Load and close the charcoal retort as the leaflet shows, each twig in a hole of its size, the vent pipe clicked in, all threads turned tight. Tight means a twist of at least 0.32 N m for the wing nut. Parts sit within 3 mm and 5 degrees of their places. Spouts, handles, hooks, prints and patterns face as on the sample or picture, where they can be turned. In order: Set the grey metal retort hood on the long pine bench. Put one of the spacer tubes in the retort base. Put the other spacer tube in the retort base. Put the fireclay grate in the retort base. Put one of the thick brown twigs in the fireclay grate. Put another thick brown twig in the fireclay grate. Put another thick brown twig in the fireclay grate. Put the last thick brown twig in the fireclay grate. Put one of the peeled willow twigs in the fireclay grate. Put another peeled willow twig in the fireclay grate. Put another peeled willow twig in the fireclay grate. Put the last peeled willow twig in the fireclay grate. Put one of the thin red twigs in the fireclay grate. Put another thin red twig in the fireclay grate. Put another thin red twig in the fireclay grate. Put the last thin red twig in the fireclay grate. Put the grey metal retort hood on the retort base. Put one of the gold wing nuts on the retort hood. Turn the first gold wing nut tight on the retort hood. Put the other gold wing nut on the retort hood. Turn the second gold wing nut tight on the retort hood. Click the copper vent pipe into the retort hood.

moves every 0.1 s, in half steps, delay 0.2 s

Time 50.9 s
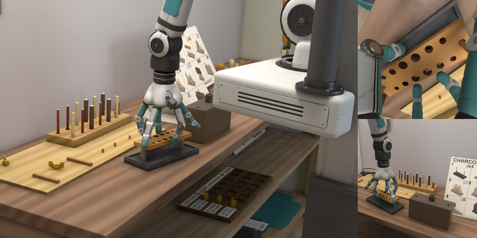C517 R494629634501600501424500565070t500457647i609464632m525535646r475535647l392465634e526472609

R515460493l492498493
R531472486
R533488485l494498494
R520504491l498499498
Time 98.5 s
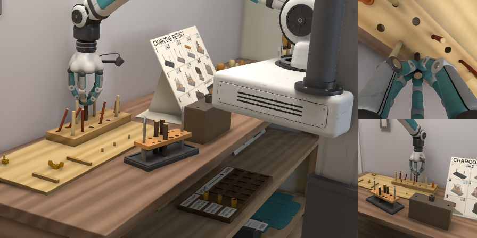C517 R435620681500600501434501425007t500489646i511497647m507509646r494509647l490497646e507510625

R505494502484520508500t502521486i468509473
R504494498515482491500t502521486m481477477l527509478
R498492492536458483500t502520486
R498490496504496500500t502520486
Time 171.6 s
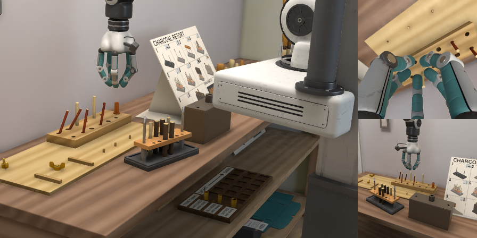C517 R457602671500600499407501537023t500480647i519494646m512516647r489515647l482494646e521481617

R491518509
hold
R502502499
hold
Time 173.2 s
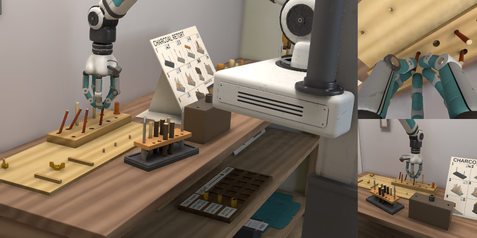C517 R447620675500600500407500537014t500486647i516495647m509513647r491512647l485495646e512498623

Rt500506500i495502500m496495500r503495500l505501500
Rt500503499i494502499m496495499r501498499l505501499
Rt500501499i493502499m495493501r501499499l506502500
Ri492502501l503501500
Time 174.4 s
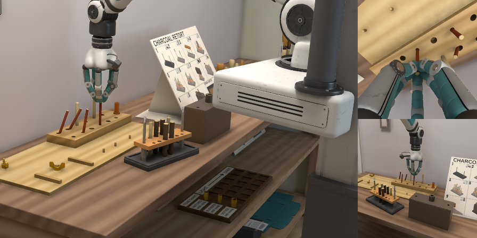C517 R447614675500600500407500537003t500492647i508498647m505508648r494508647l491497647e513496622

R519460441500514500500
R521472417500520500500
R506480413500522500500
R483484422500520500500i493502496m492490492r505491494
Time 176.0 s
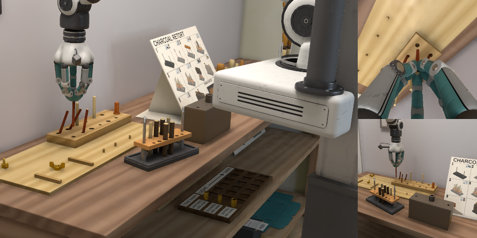C517 R432607645500600500425500566003t500491647i509498647m505508648r494508647l491497647e508488606

R501526502496500497500
R501528502i495502497m491491493l510504494
R504524500
R504518498
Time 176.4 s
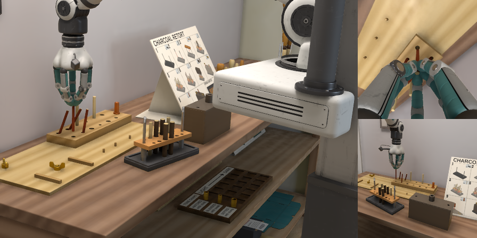C517 R432612645502600498425503566003t500491647i509498647m505508648r494508647l491497647e507491607

R503522501
R503526501
R503522501
R502516499
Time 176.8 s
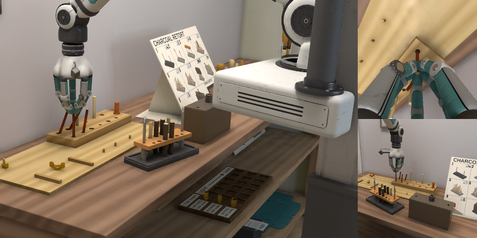C517 R432617645502600498425503566003t500491647i509498647m505508648r494508647l491497647e505494608

R502506499
Rt500509495i494501496m493490493r506491494l510505493
hold
R503498501
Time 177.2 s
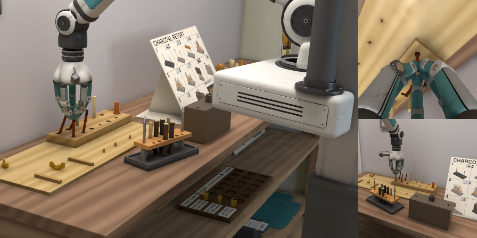C517 R432620645502600498425502566003t500491647i509498647m505509648r494508647l491497647e504496609

Ri493502496m492489492r506490494l511504493
hold
Rt500505497i496501498m496494496r503495497l506502497
Rt500501500i500499500m499500500r500500499l500501500
Rt500499500i501500500m500501500r500501500l499500500
Ri501500500m500501500r500501500
Rt500499499m500501499r499500499l499500499
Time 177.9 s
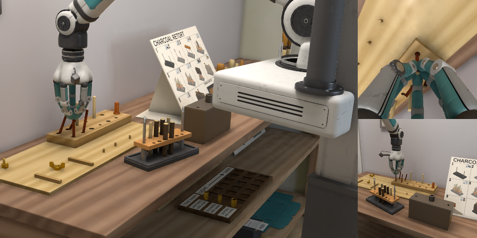C517 R432620645502600498425502566004t500491648i510497647m505509648r494509647l490497647e504496609

Rt500499499i501499499m501501499r499501499
Rt500495499i504498499m503504499r497504499l495498499
Rt500493500i507497500m505506499r495506500l492497500
Rt500494500i505498500m504504499r496504501l494498501
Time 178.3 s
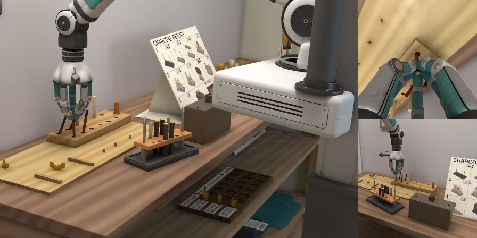C517 R432620645502600498425502566007t500489647i511497647m506510648r493510646l489497646e504496609

Rr498502501l497499501
Rm501500500
Rl501500500
R503494501
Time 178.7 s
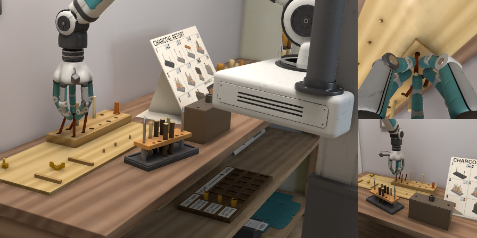C517 R432620645502600498425502566020t500483647i517495647m510515647r489515647l483494646e504496609

R503484501
R503474501
R503464501500504500500
R504456509500512500500t500501500i499500500r501499500
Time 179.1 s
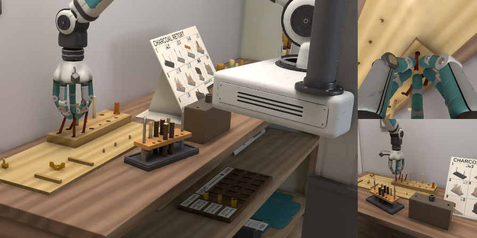C517 R432619645502600498425502566020t500482647i517495647m511515647r489515647l483494646e504495609

R505450524500526500500
R506454546503540501500
R507462567503552501500
R509476571503550501500
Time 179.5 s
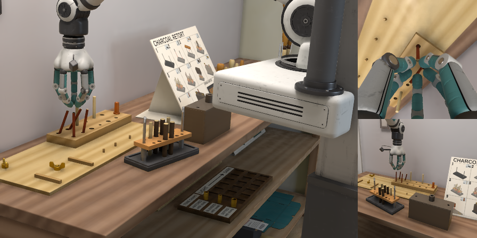C517 R432610647501600498432502573019t500483647i516495647m511515647r490514647l483494646e507491608

R508496560503540501500
R504510538501528502500
R504516518501516502500
R504512503500508500500
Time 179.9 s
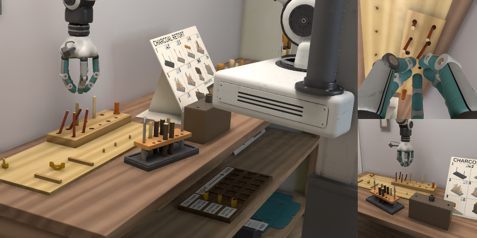C517 R433606661501600500461500592019t500483647i516495647m511515647r490514647l484494646e509493614

R504506498
hold
hold
hold
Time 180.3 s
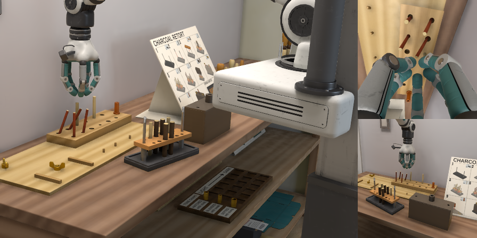C517 R433608663501600500469501595019t500483647i516495647m511515647r490514647l484494646e508495615

hold
hold
hold
hold
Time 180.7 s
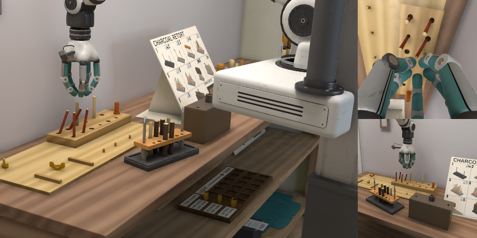C517 R433608663500600500469500595019t500483647i516495647m511515647r490514647l484494646e508495615

hold
R503508501501500502500
R503520501
R503536501500502500500
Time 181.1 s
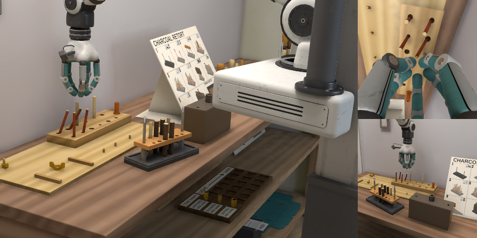C517 R433608663500600500469500595019t500483647i516495647m511515647r490514647l484494646e508495615

R503546501500504500500
R504546500
R502536499501502502500
R499520498501508502500
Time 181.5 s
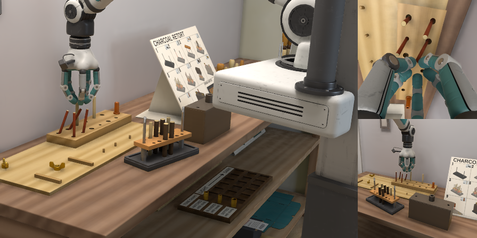C517 R433616663500600500470500595019t500483647i516495647m511515647r490514647l484494646e507499616

R494506496500516500500
R489496496500522500500
R487492495500528500500
R486490493500532500500
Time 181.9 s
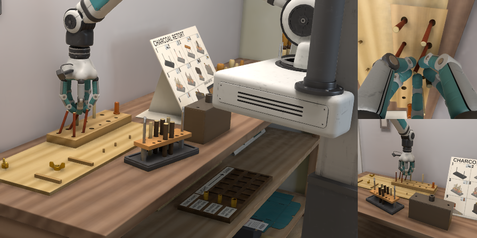C517 R433621663500600500476500597019t500483647i516495647m511515647r490514647l484494646e505503617

R484492494501532502500t500502500i498500500m499498500r501498500l501501500
R485494496501532502500t500506500i495501500m497496500r503496500l504502500
R487496495500532500500m497496500r503496500
R487496495500528500500t500506500i495502500m497496500r503496500l505501500
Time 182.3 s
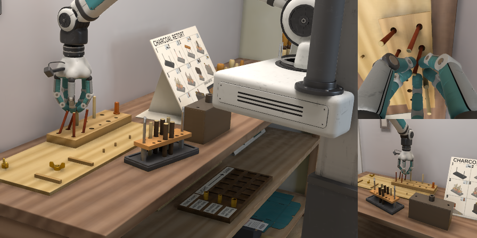C517 R429620662500600500498500600018t500484647i516495647m510514647r490513647l484495646e504504616

R489496496500524500500t500506500i495502500m497495500r503495500l505501500
R495496498t500506500i494502500m496495500r504495500l505501500
R501498497500504500500t500501499i492502501m496494499r501499499l506502499
R502500499i492502500m495493500l507502501
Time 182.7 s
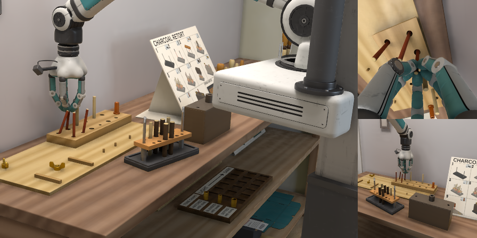C517 R425620661500600501520499598008t500490648i512497648m508510648r493510648l488496647e502507615

Rt500504498i495502498m498496498r503496498l508502501
Rt500509497i491503493m495493495r506491496l507503495
R504500500t500512495i487505490m493490491r509487493l513505489
Rt500512493i484505488m490487489r510485490l515506486
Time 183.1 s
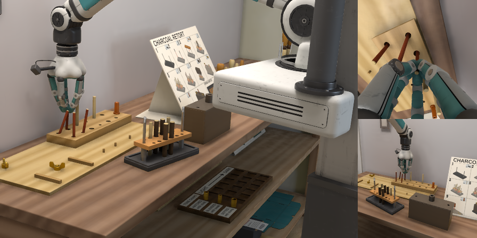C517 R425620661500600501522499598005t500491648i508497650m506508649r493509648l490496651e502507615

Rt500508495i488503492m493490492r507489492l511504491
Rr507489493l510504493
R497498499t500508496
R494498496
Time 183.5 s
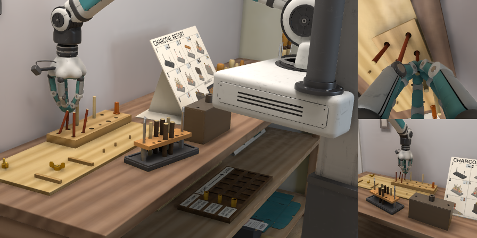C517 R425620661500600501522499598003t500492647i508498648m506508648r494509648l491497647e502507615

hold
Rt500506497i491502495m494493495r505492495l507504495
Rt500502499i497501499m498497499r502497499l503501499
Rt500499500i501500500m501500500r500501500l499500500
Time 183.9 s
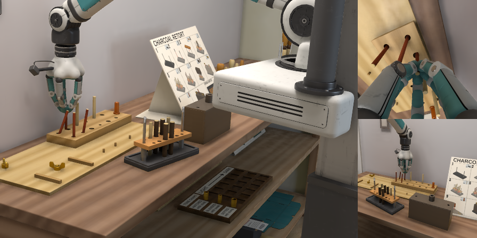C517 R424620660500600501522499598003t500492648i508498648m506508648r494509648l491497647e501508615

hold
R502498499i501500499m500501499r500500499
Rt500499499i501500499m500501499r499500499l499500499
Rt500497499i503499499m502503499r498502499l497499499
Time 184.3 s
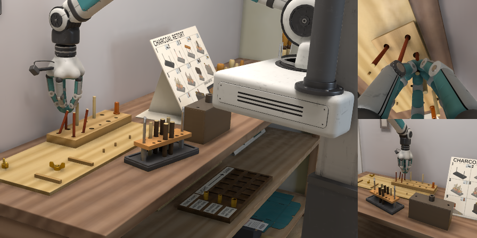C517 R424620660500600501522499598006t500491648i510498648m507509648r494510649l489497648e502508615

Rt500492499i506498499m503504499r496504499l493498499
Rt500492499i507497499m504505499r496505499l493498500
Ri505498500m503503500r497503500l495499501
Rt500498500m501501500r499501499l499500500
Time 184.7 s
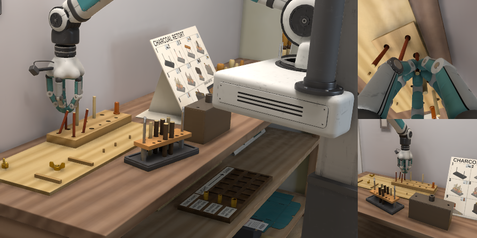C517 R424620660500600501522499598014t500486647i513496647m509512647r491513647l486495646e501508615

hold
R503496501l501500500
R503488501
R504476500
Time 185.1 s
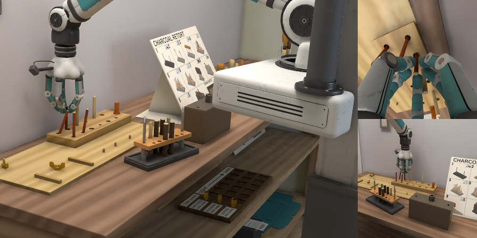C517 R424620660500600501522499598020t500482647i517495647m510514647r490514646l483495647e501508615

R510460502500498500500
R520448504500496500500
R545444507501490502500
R571448511500486500500
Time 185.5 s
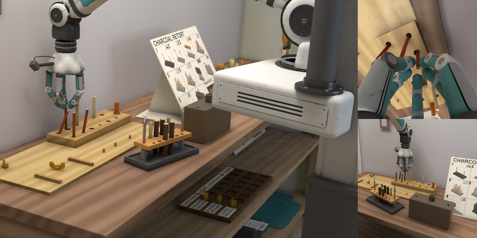C517 R425614660500600501521499598020t500482647i517495647m510514647r490514646l483495647e504502614

R589454516498482501500
R596460517498478501500
R600464515499476498500
R600466515501474497500
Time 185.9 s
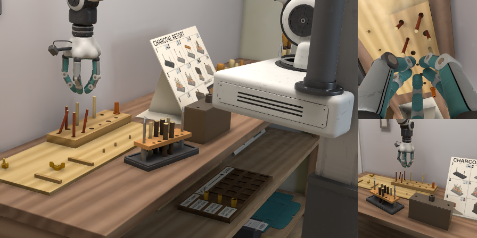C517 R438605663499600501511499599020t500482647i517495647m510514647r490514646l483495647e512490614

R601468517500474500500
R601468517500472500500
R601466517499472498500
R601466517499472498500
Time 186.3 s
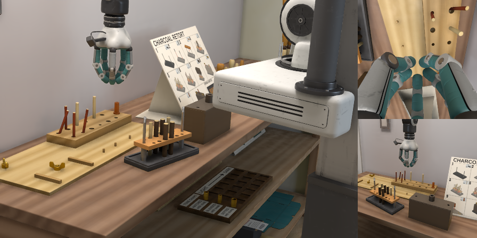C517 R459598666499600501492499600020t500482647i517495647m510514647r490514646l483495647e524476613

R601468517499474498500
R601468517499476498500
R601470517499476498500
R601474517500478500500
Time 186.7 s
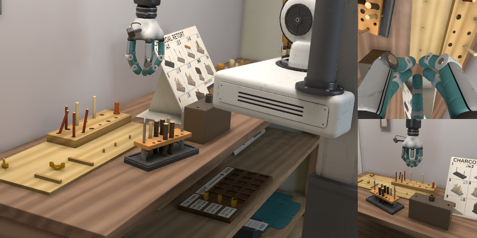C517 R481591670499600500472499596020t500482647i517495647m510514647r490514646l483495647e537466611

R589486516502484499500
R574498512501488497500
R545510507499492498500
R521516503
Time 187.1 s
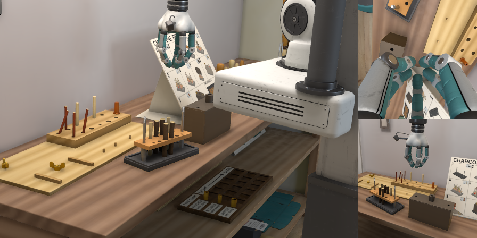C517 R502586674499600500457499590020t500482647i517495647m510514647r490514646l483495647e549460608

R508512498
R504502498
hold
hold
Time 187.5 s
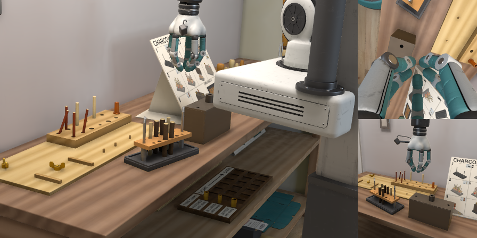C517 R508589675500600500454500589020t500482647i517495647m510514647r490514646l483495647e550460609

Rm500501500r500500501l499500500
Rt500490504i513496505m506509504r494508504l487496505
Rt500467507i547485507m520527507r480527507l453485507
Rt500446504i572476497m533544504r468544504l428476497
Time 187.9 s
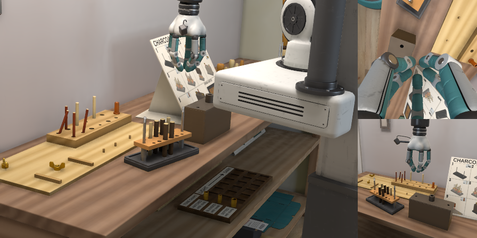C517 R508588675500600500454500589020t500482647i517495647m510515647r489515647l483495647e550460609

Rt500446498i575475483m533545498r467546498l425476483
Rt500459493m526536493r474536493
Rt500478494l475492486
Ri510497493l489496492
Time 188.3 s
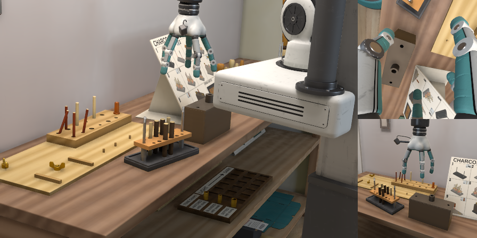C517 R508588675500600500454500589131t500425651i591470645m543558652r457559652l409471645e550460609

Ri505498496l492497493
Ri504499496
R502500499502496499500t500504500i507498494m499499500r501499500l495498495
R505504497502484495500t500508500m497496500r503496500
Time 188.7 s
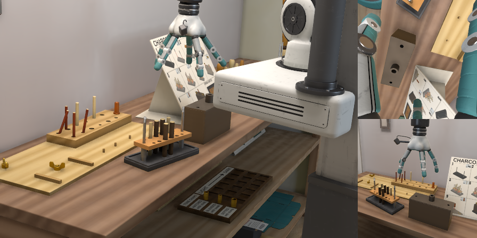C517 R508588675500600500454500589158t500410647i607465635m553572647r447573647l392465633e550460609

R511508495502468490500t500511500m495493500r505493500
R515512495501448484500t500510500m494492500r506492500
R519516493500434480500t500508499m494492499r506492499
R519518493498428477500t500506499m494492499r506492499
